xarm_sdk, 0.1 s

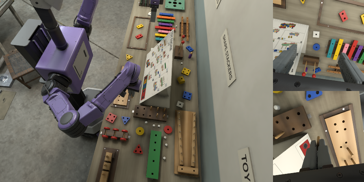R 467 -159 129, 1 0 -100, -99 17 -1, 7. L 530 320 303, 0 0 -100, 0 100 0, 94. Base. Camera 551 -605 950, -6 49 -87, 99 14 1
right.set_servo_cartesian([467.3, -158.6, 129.3, -179.5, -0.2, -99.5])
right.set_gripper_position(60)
left.set_servo_cartesian([529.8, 320.2, 302.9, 180.0, 0.0, -180.0])
left.set_gripper_position(850)
base.move(0.0, 0.0, 0.0)

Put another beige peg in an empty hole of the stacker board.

right.set_servo_cartesian([416.2, -111.6, 119.2, -180.1, 0.2, -92.5])
right.set_gripper_position(0)
left.set_servo_cartesian([530.0, 320.3, 302.9, 180.0, 0.0, -180.0])
